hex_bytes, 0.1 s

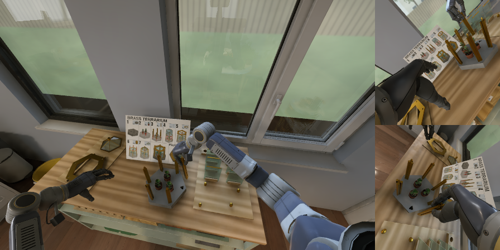R -21 586 397, 12 99 -5, -92 13 38, 4, tips 15 35 124, 25 53 126, 6 56 125, -10 43 56, -22 42 51. L -389 628 294, 19 94 28, -54 34 -77, 96, tips 15 12 123, 21 -106 124, 4 -106 125, -13 -107 122, -28 -104 102. Base. Camera 802, 0 65 76, 100 0 0

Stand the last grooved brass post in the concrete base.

89282C82A80B7D273CFFF800800800800800800800800800800800800800800800800800800800800800000800800800800800800800800800800800800800800800800800800
